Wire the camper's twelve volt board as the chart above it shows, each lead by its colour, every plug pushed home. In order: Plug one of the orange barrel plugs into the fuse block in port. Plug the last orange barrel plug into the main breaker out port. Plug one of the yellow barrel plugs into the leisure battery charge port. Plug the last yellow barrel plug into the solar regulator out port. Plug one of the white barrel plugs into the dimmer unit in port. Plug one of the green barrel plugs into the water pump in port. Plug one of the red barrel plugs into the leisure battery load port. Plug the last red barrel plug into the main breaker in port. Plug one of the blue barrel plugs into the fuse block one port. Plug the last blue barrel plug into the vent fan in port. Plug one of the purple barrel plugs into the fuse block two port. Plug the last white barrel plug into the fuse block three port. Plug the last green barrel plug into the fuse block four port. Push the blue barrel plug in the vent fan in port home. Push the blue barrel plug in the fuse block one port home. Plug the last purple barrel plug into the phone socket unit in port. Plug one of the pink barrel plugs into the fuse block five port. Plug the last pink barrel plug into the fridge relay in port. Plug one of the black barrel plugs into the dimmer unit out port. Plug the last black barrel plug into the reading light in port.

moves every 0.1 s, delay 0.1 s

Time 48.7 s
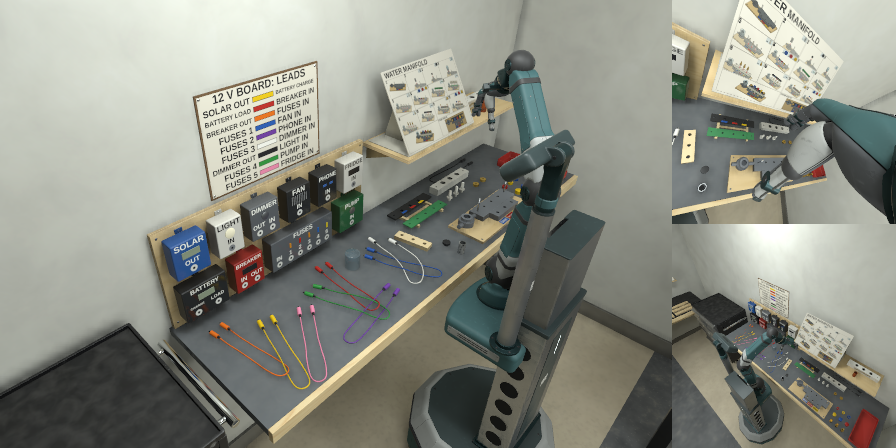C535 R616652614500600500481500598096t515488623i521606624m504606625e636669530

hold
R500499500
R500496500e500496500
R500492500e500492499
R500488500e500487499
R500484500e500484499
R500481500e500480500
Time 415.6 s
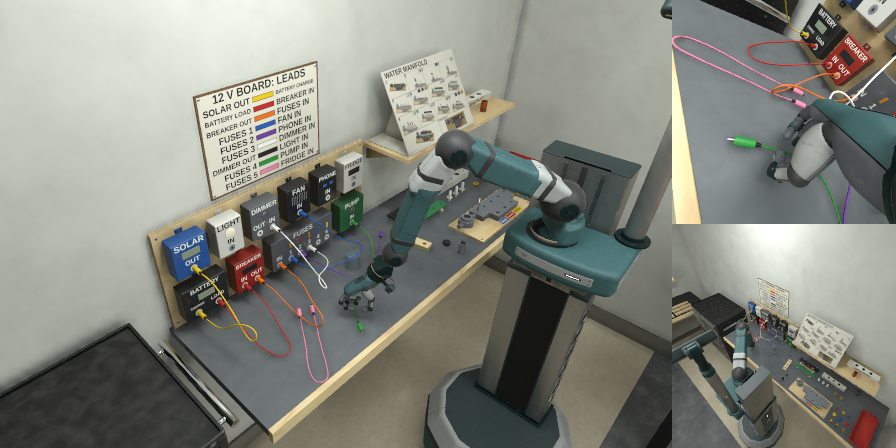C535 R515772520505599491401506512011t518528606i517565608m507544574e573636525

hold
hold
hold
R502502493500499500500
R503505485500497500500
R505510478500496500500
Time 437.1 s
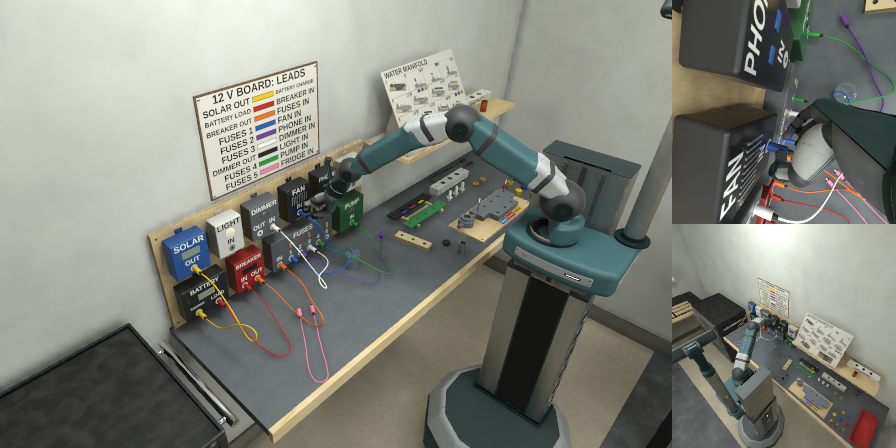C535 R477718582410543494539585535009t517530606i517565608m506544568e583625548

R525485485500498500500t501500500m500500506
R520488485503495499500m500500505
R515491488506490499500m500499503
R512493490511482499500m500500502
R511492489517474498500
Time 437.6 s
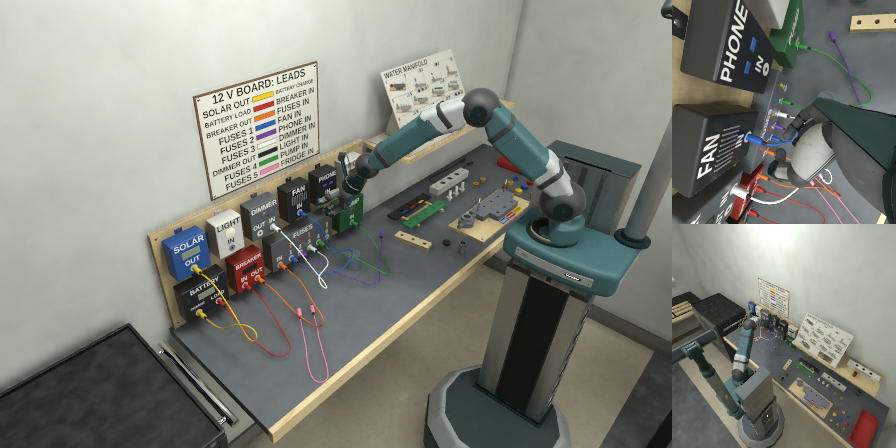C535 R486713575412545485533581548009t517530606i517565608m506543574e591614545

R512491488522468498500
R513490486525465498500
R514490486526464497500
R514490485527464497500
R513489485528464497500
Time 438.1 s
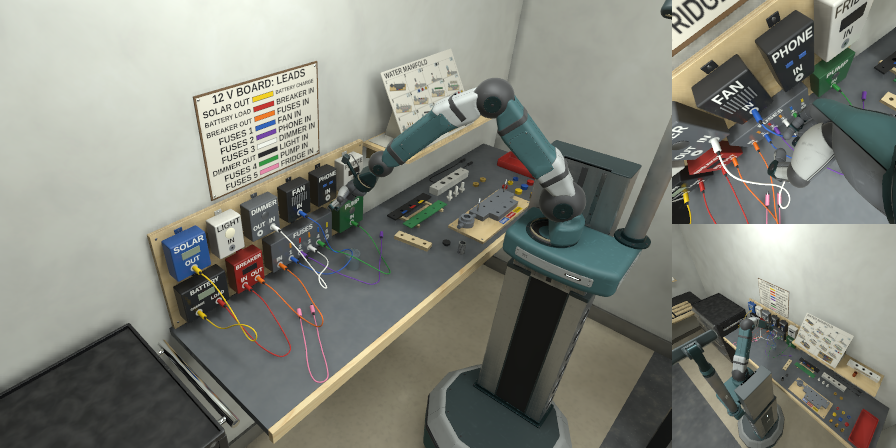C535 R494709568434562458492549587010t517530606i517565608m506544574e598607542

R512489485529464497500
R511491486529465496500
R509492487529466496500
R504495488530466497500
R500498490530466497500
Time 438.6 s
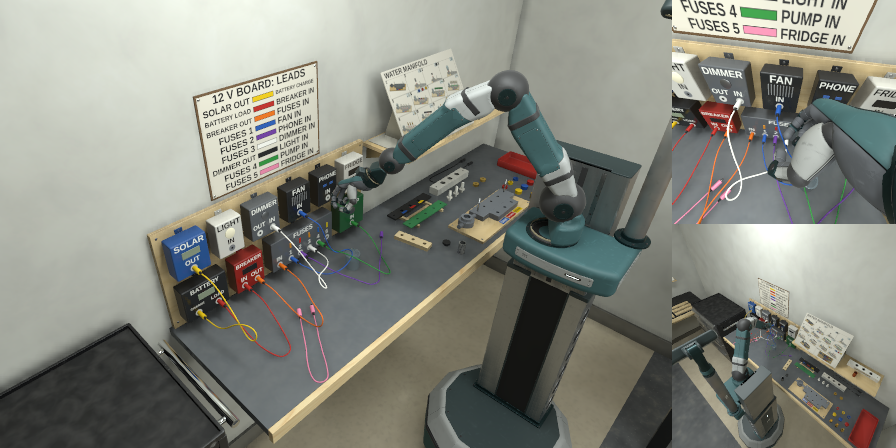C535 R500705561467589469433501574010t517530606i517565608m506544574e604603539

R495502492531467497500
R491504493531467497500
R489507494532468497500
R488507495532469497500
R487507495533469498500
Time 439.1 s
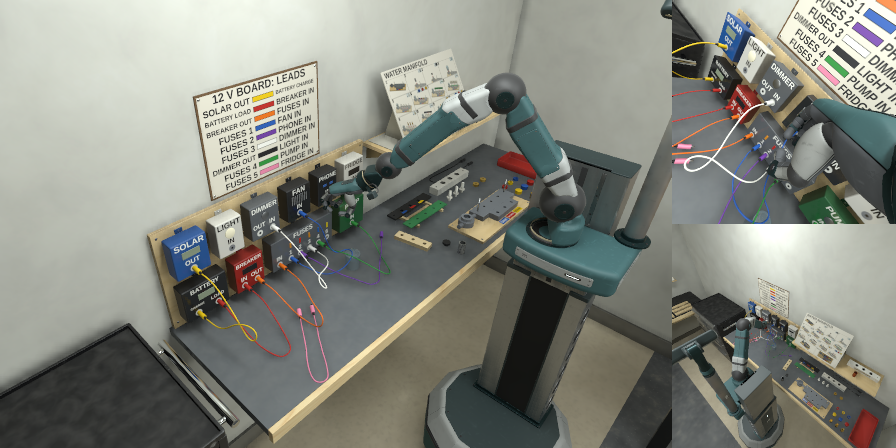C535 R496708560480598506405479523010t517530606i517565608m506544574e600605538

R488508495534469498500
R488508495534470498500
R487509495534471498500
R486517496534472499500
R484526498532475500500
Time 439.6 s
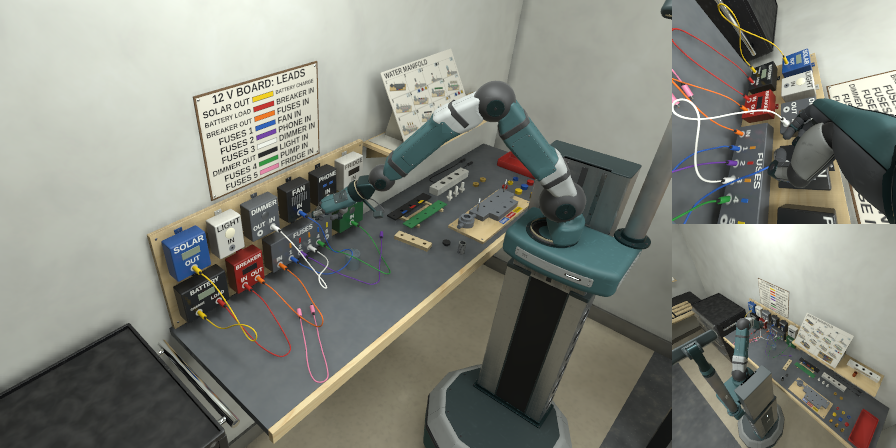C535 R489713560468580550409489459010t517530606i517565608m506544574e593610536

R483537501522484500500
R484544505511493500500
R485547506504498500500
R485545506
R485541506
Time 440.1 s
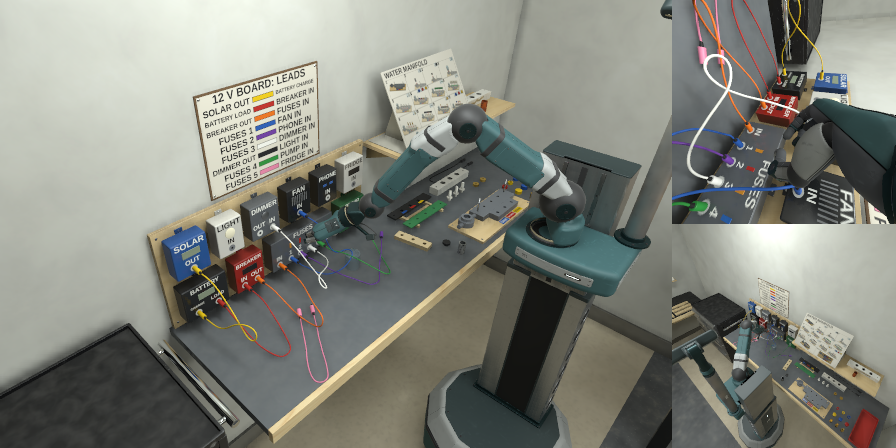C535 R480734563460569561417501445010t518530606i517565608m506544574e579627539

R484537506
R483534506
R483530505
R486523504499501501500
R490515502
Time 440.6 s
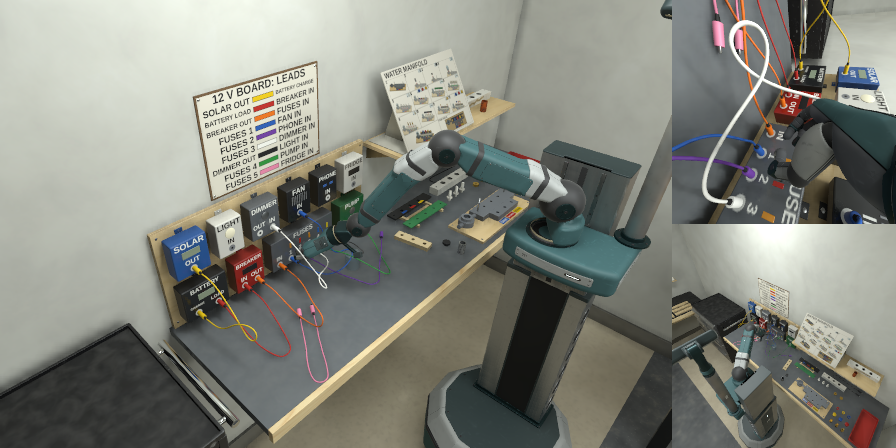C535 R472751566461569561416500446010t518530606i517565608m506544574e571645541

R495507501500500500500
hold
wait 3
Rt500499502i500501502
Rt500493509i498509510
Rt501478517i497524517
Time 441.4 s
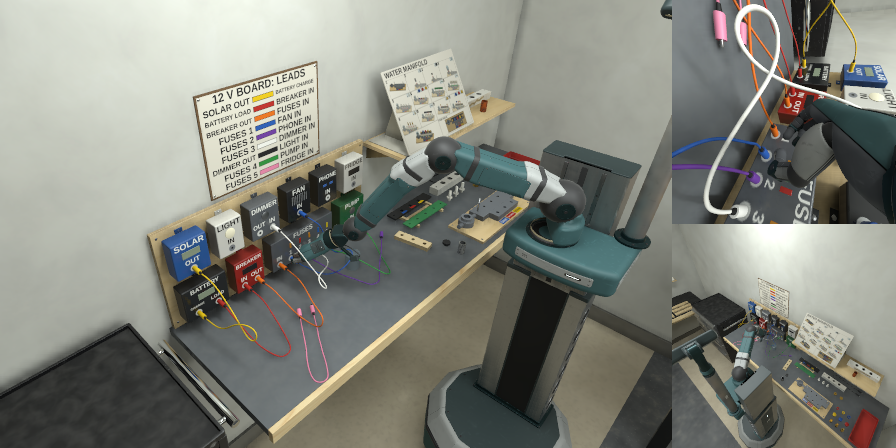C535 R470753566461569561416500446011t517529607i517566610m506544574e570647541

Rt500470516i498532513
Rt499471508i500526504
Rt498479500i501512499
Rt498489497i501507498
Rt498495498
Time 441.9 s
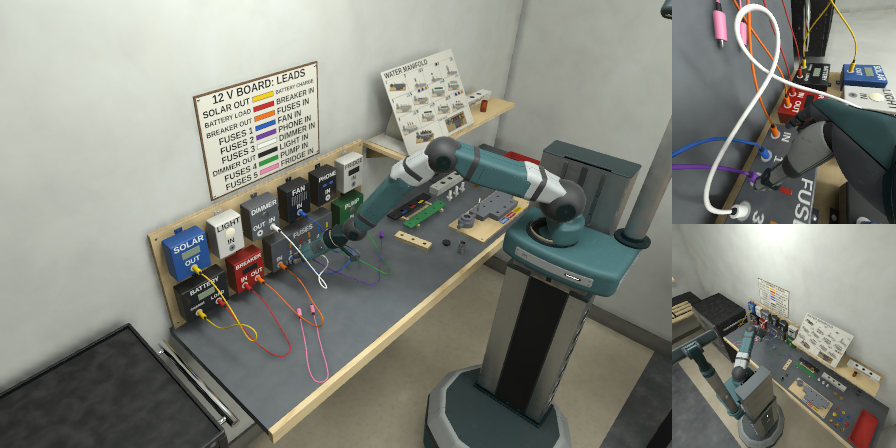C535 R470753566461569561416500446068t516490624i515603624m506544574e570647541

hold
Rt500505501i500495501
Rt500518502i500482502
Ri500483501
Rt500513500i500487500
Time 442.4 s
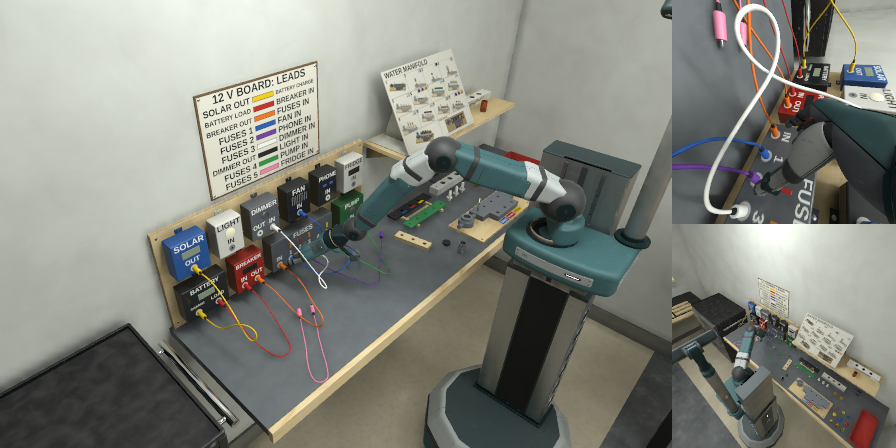C535 R470753566461569561416500446049t515503625i515590625m506544574e570647541

Rt500510500i500488500
Rt500512499i500487500
Rt500512500i500488500
Rt500510500i500488500
Rt500509500i500489500
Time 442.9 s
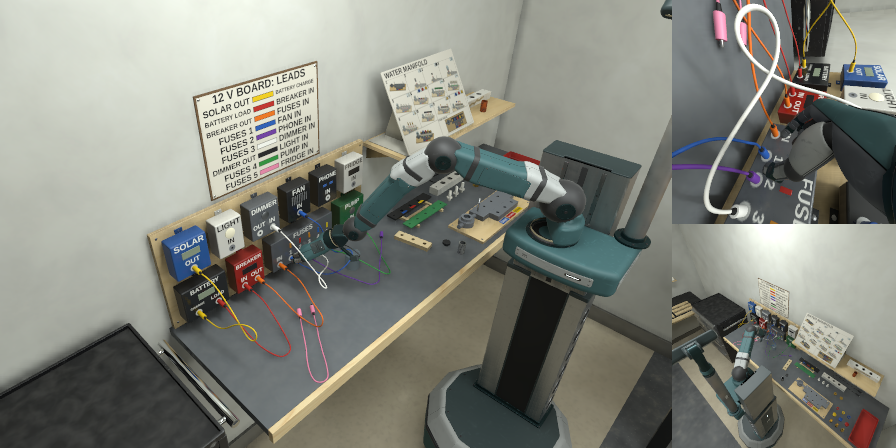C535 R470753566461569561416500446026t515518624i515573625m506544574e570647541

Rt500509500i500490500
Rt500510500i500495500
Rt500501500
Rt500509498i501489497m500500498
Rt500501500i500498500m500499500
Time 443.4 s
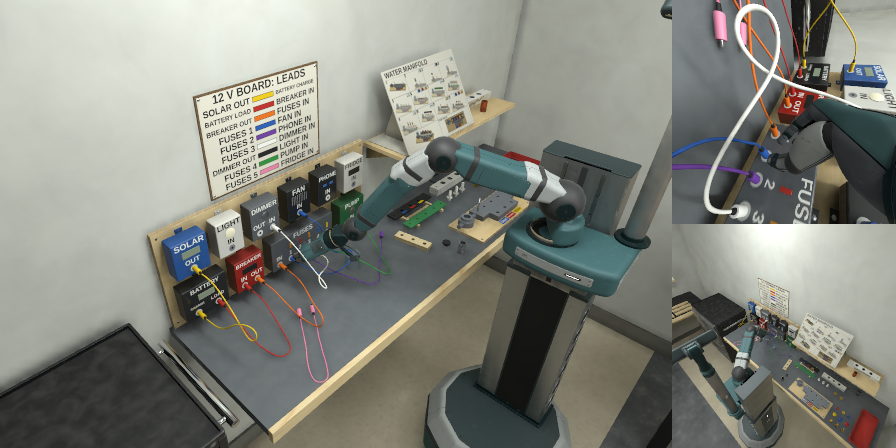C535 R470753566461569561416500446008t515529624i516560625m506544574e570647541

Rt501510497i501492497m500500499
Rt500499500i500502501m500500501
Rt501506498i501495498m500500499
Rt499497501i499504501m500500501
Rt499497502i499506502
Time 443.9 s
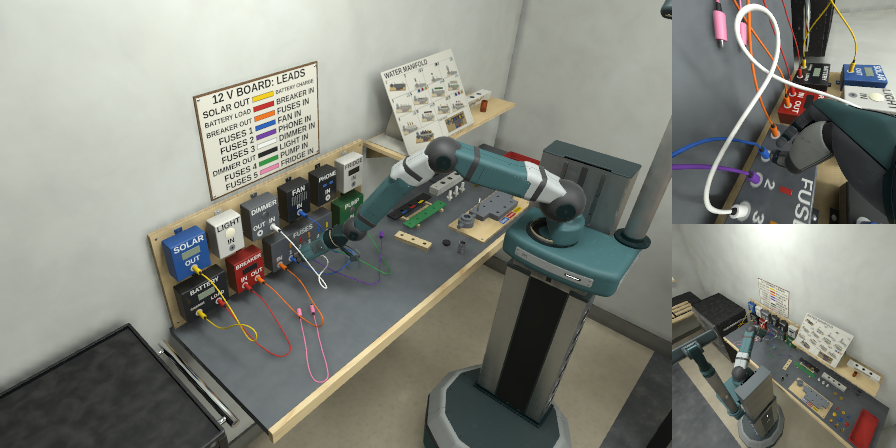C535 R470753566461569561416500446001t516534623i516557624m506544574e570647541

hold
hold
R497504503i500501500
R494507506500501500500
R491511509
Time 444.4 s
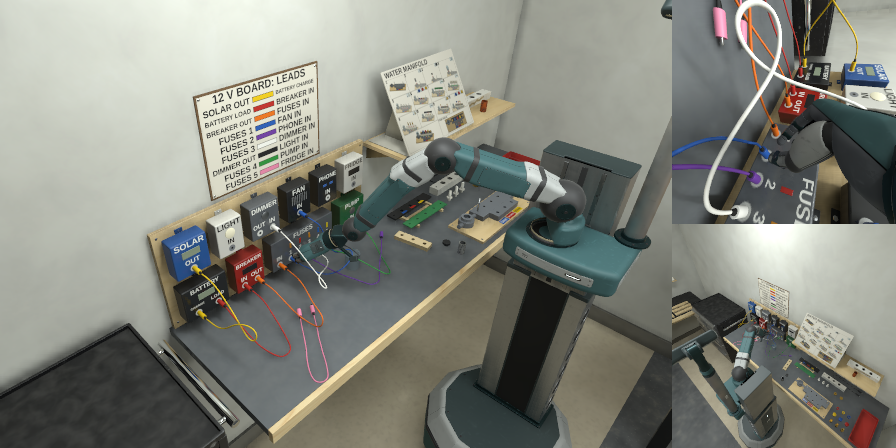C535 R469755568461569561416500446006t515531625i516562626m506544574e569649542

R490512510500501500500
R492512509
R494512507500501501500
R496510504
R497508502
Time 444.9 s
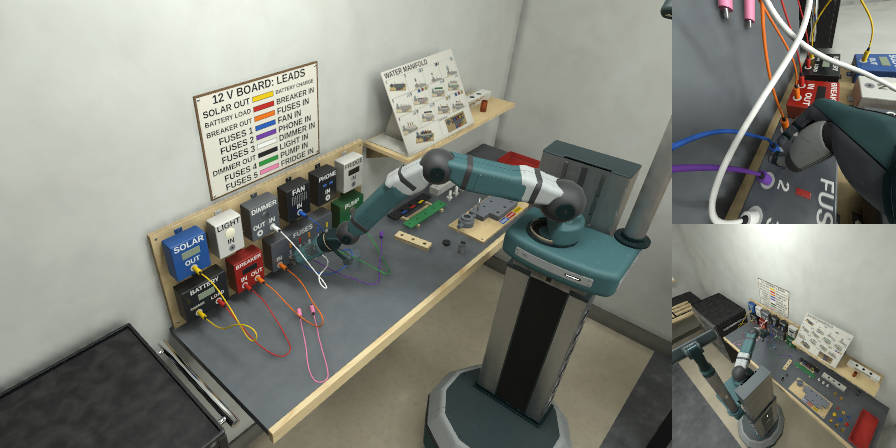C535 R465761572462568562415500448006t515531625i516562626m506544574e568658544

R498504501500500500500
hold
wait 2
Rt500507500i500495500
hold
Rt500502500
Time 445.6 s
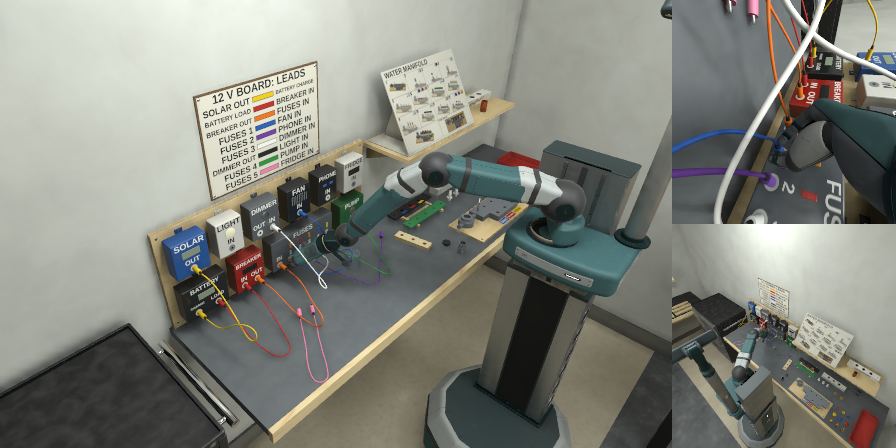C535 R465762572462568562415500448004t515533625i515560626m506544574e567659544

R500500500t501511496i502489496m500500499
Rt503522491i504479491m500500497
Rt504530486i506472486
Ri505473487m500500497
R499500500t503528488i505472487m500500497
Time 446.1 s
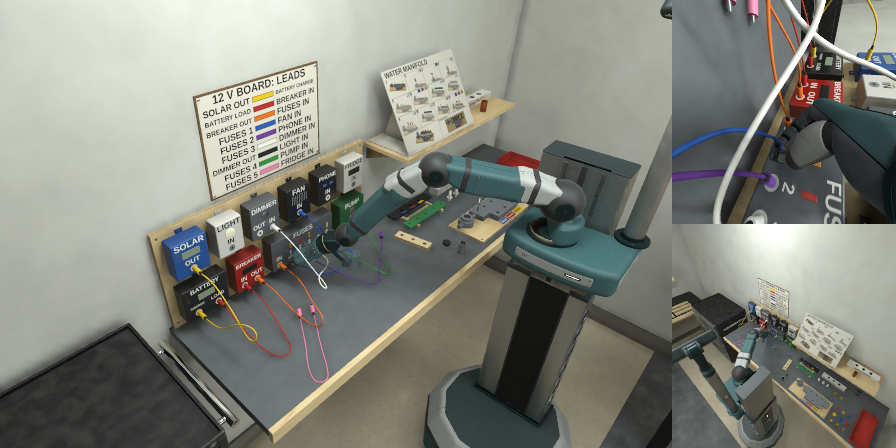C535 R465762572462568562415500448000t515536624i516559625m506544572e567659544

R499499501t504527488m500500497
R498499502m500500497
R497500503
R497500504m500500497
R497500504
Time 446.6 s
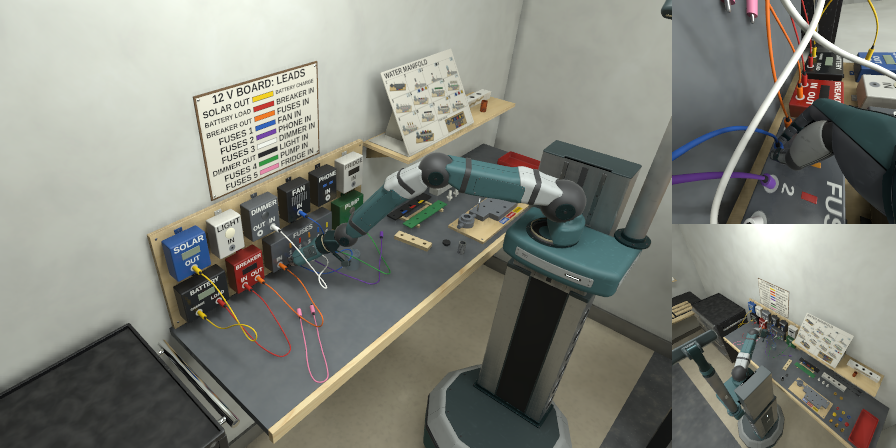C535 R464762572462569562415500448000t516536624i516559625m507544567e567660544

R497500504m500500497
hold
Rm500501498
hold
hold
R498498503
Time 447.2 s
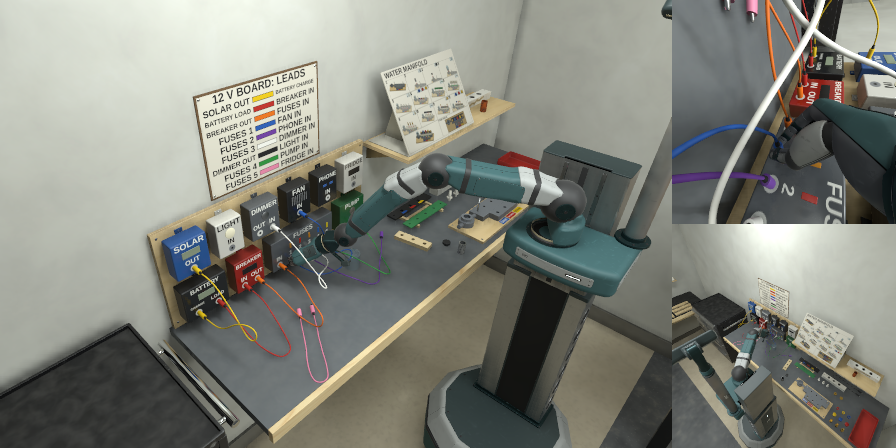C535 R464762572462569562415500448001t516536624i516559626m507545564e567660544

R498497503
hold
hold
hold
R498500504
R498501504
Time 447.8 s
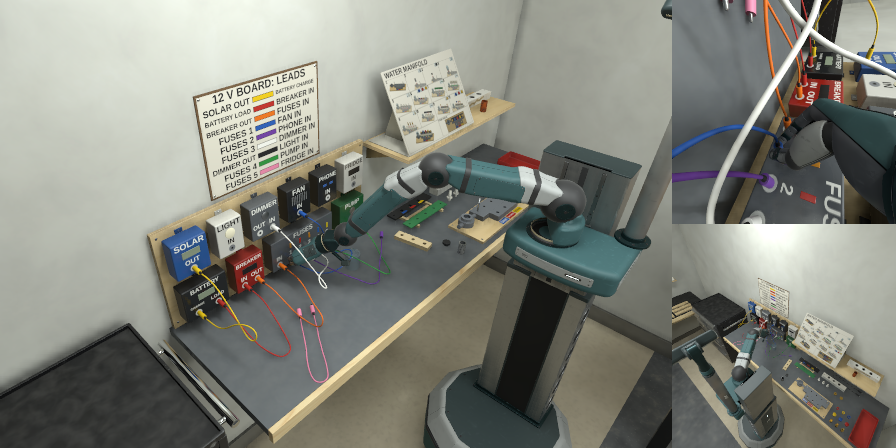C535 R464762572462569562415500448001t516536624i516559626m507545564e567660544

R498502504
hold
R498502503
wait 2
R498500503
R498499503
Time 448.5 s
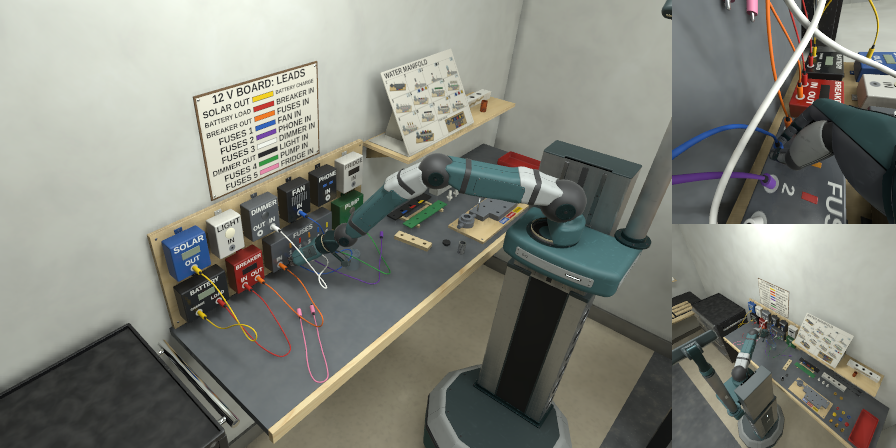C535 R464762572462568562415500448001t516536624i516558625m507545564e567660544

hold
Rt501528488i505472486m500500499
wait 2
R500500502t500514495i502485495
R501500501t501500500i501500500m500500501
Rt500498500i500502500
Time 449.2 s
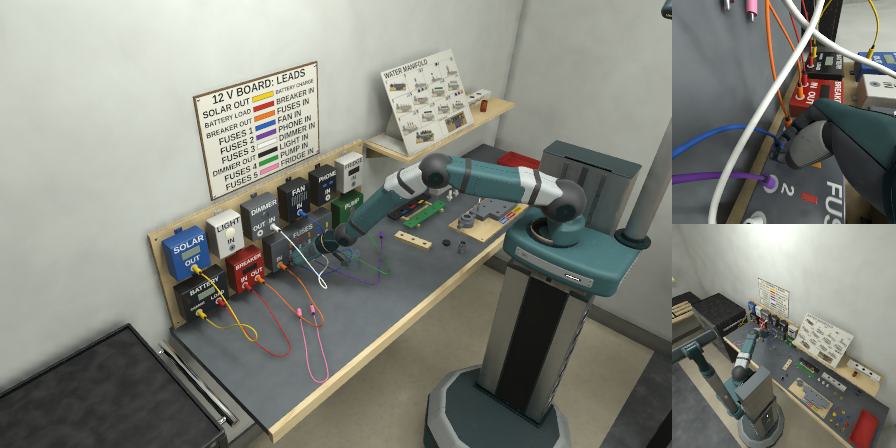C535 R464762572462568562415500448002t516535624i516559626m507545563e567660544

R500500501t501497500i500503500
hold
R501499500
R502495498
R504489496
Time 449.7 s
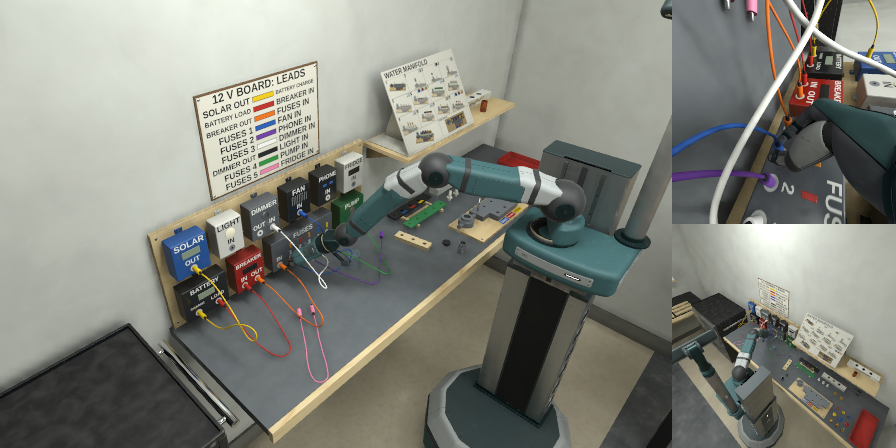C535 R464762572462569562415500448007t516532624i516563626m507545564e567659544

R510484491500499500500
R515482486500498500500t499499500i499499500m500498503
R514484486m500500504
R511489490500499500500m500499506
R506495495t499500500
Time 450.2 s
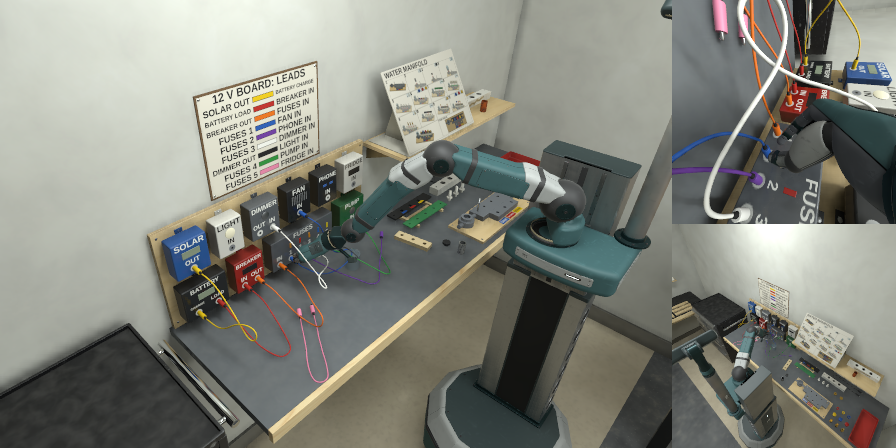C535 R470754566460568561416500446006t516532624i515562626m507544567e570647541

hold
Rm500500502
Rm499500502
Rm499500502
Rt500499500i500502500
Rt500491502i499511502m500500501
Rt500476502i499527501m500500501
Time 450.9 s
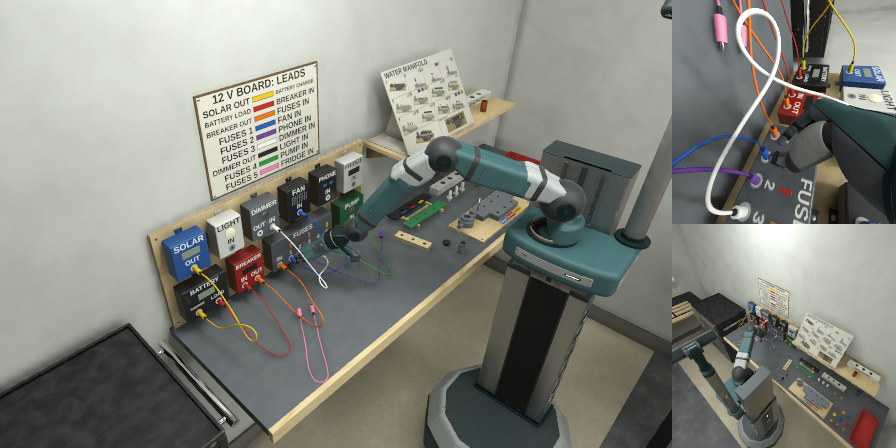C535 R471753566460568561416500445007t515531625i515563626m506543572e570647541

Rt500466500i499535498m500500501
Rt500467497i500530496m500500501
Rt500478496i501518496m500500501
Ri501508498
hold
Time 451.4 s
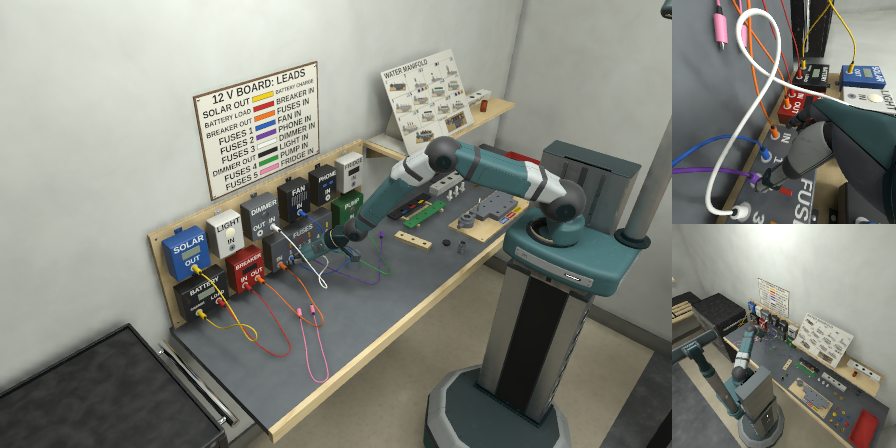C535 R471753566460568561416500445068t515490624i515604624m506543574e570647541

hold
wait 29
Rt500504501i500496501
Rt500516501i500482499
Rt500517498i500483498
Rt500514494i500485490
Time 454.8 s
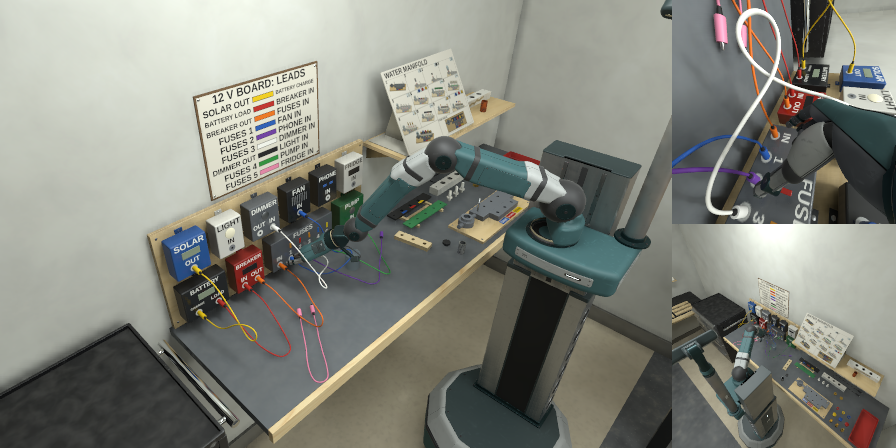C535 R471753566460568561416500445050t515502624i515590623m506543574e570647541

Rt501511487i501487484
Rt501510485i501489487
Rt501512489i501490493
Rt501512495i501491499
Rt501510498i501495500
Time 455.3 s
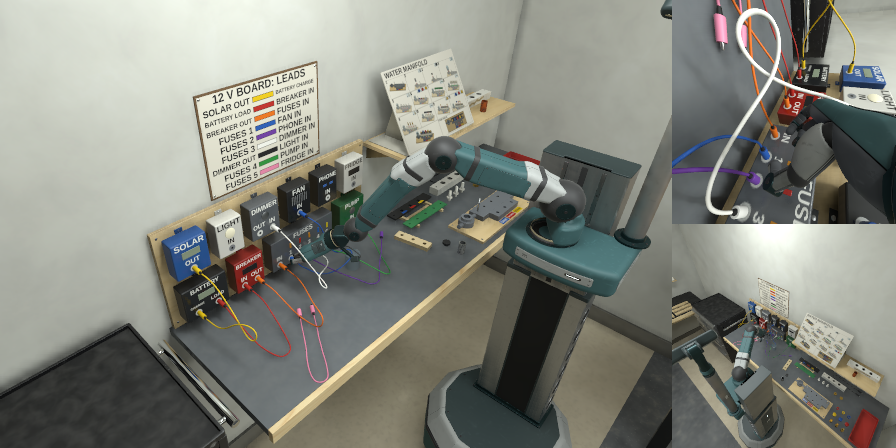C535 R471753566460568561416500445025t516518607i517573608m506543574e570647541

Rt501508499i501495500
Rt499498499i500498499
Rt499494500i500499500
Rt500501500i500498500
Rt501503500
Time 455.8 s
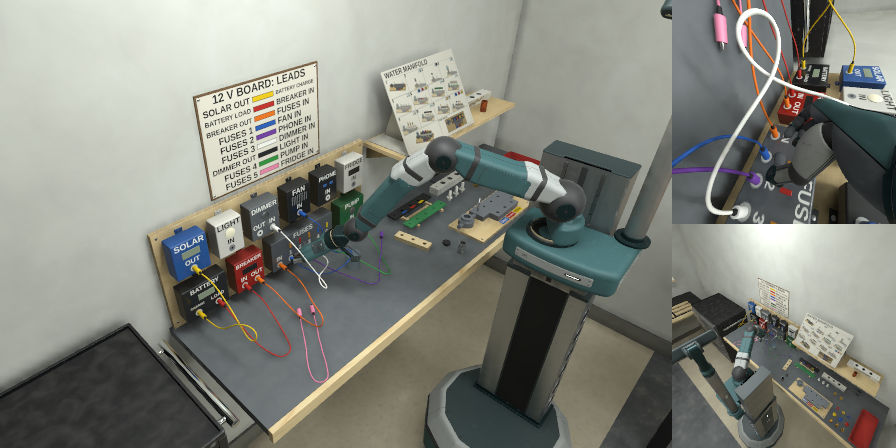C535 R471753566460568561416500445018t516522606i517567608m506543574e570647541

Rt501504500
Rt500501500i500498500
Rt500506498i501493497m500500498
Rt500501500i500499500m500500501
Ri499502501m500500501
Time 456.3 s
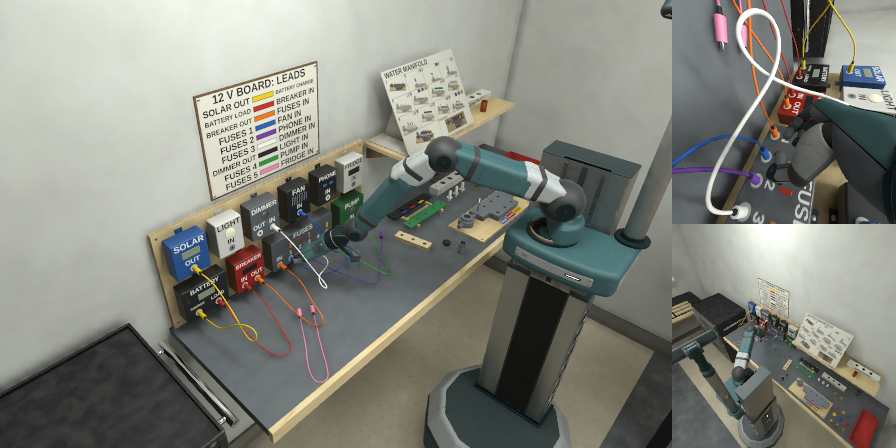C535 R471753566460568561416500445009t517529606i518562606m506543573e570647541

Rt500499501i499504501
hold
hold
R503495499t500501500i500499500
R507488497t500503499i500497499m500500499
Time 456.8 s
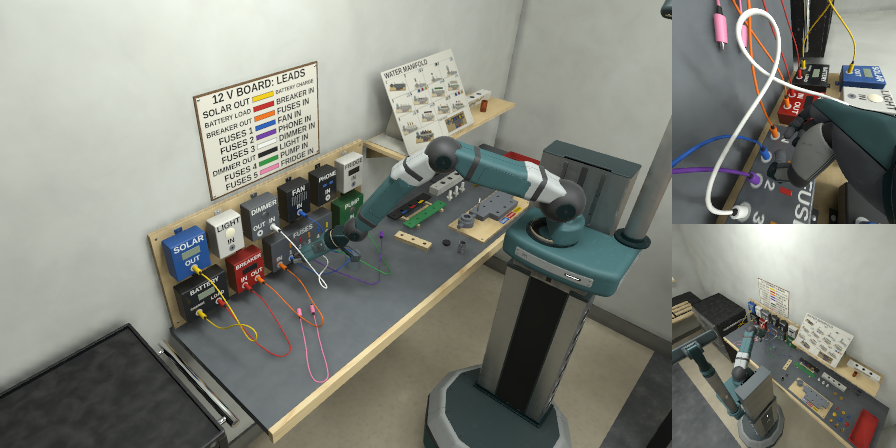C535 R471753566460568561416500445011t517528606i517566607m506543574e570646541

R513477495500499500500t500501500i500499500m500501500
R518468493
R521459492m500500501
R521452493
R519447494500499499500
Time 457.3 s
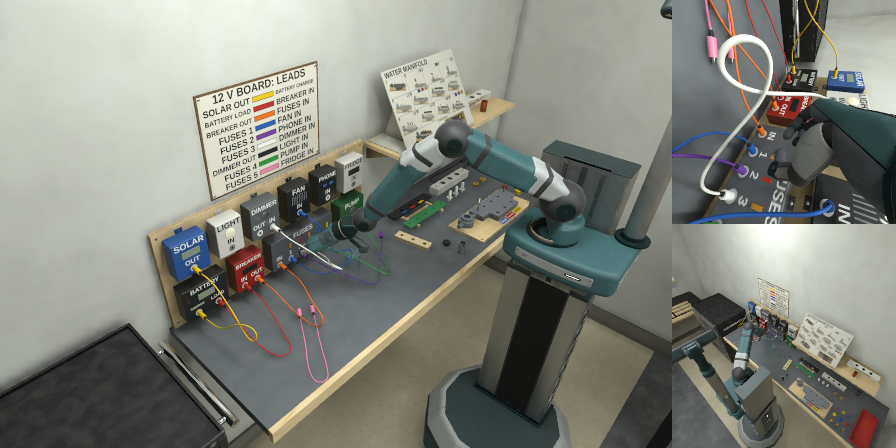C535 R480734562459568561417499444010t517529606i518565607m506543574e579627538

R519445496500500499500
R526451505499502499500
R535462516499505498500
R543484530498508497500
R546505540498510497500
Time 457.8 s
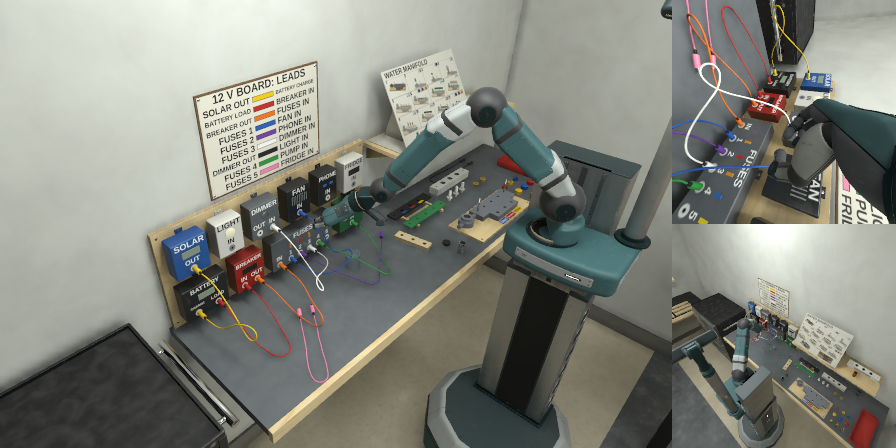C535 R496713566464570562414500449010t517529606i518565607m506543575e596608538

R546516545498511497500
R546520547498512497500
R545522548497513497500
R543526548497513497500
R538531549498513498500
